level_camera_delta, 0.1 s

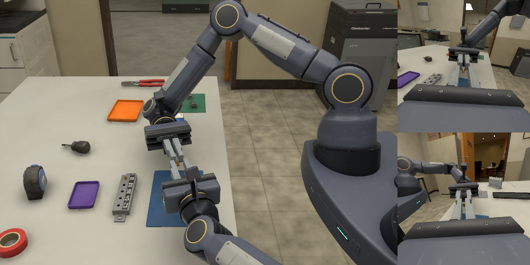R -50 471 658, 28 -1 -96, -96 1 -28, 7. L -42 477 632, -27 1 96, 96 -1 27, 19. Camera 585, 0 53 85, 100 0 0

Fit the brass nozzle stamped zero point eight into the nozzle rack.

R493501505503503500493 L501500484500501500500
